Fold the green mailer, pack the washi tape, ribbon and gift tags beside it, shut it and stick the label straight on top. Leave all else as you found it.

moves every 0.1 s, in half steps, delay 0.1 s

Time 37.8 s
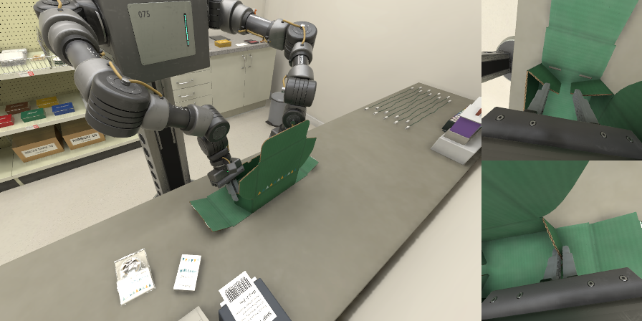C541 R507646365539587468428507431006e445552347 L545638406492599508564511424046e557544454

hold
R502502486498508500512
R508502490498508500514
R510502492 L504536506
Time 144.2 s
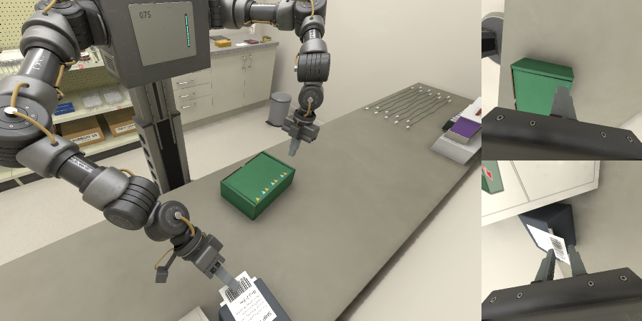C541 R505637294567567467458570557026e406557330 L554622398491599490572500431000e561525460

R504492498
R500480500500500500486
R500470498e496476492
R500470498500500500475e498476492
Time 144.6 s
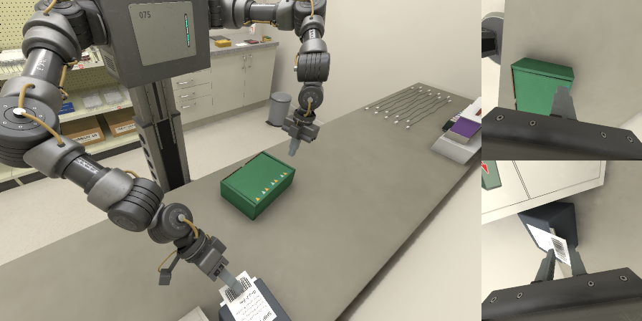C541 R506636293567567467458571557025e407557330 L554622398491599490572500431000e561525460

R504480494
hold
R502492500
R504482498
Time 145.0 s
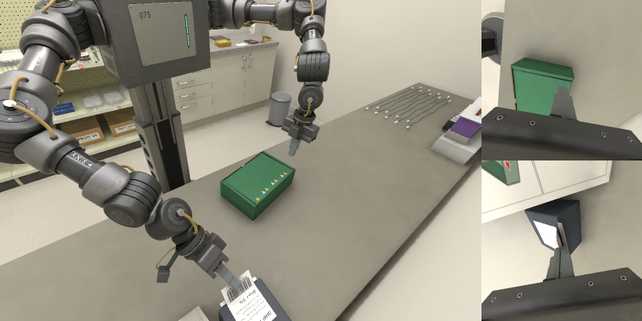C541 R506632293566567467458570557000e407554329 L554622398491599490572500431000e561525460

R508468492
R512454486
R514436482
R514426488
